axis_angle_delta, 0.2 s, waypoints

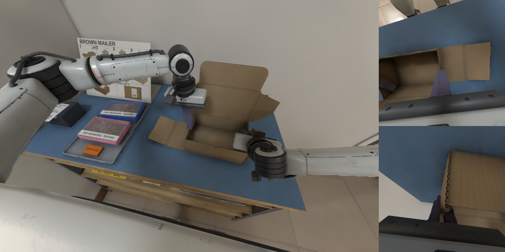R 512 -149 51, 81 -4 -58, 5 100 1, 9. L 475 84 82, 2 -10 -100, 6 99 -10, 0. Base. Head 12 50. Camera 142 16 479, 63 13 -76, 21 -98 0

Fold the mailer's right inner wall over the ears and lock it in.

right position: 0.0 -0.2 -2.4; rotation: -0.24 0.94 -0.23 1.0; gripper: 0.7
left position: -0.2 0.1 -1.5; rotation: 0.31 0.85 0.43 1.9
base: 0.0 0.0 0.0
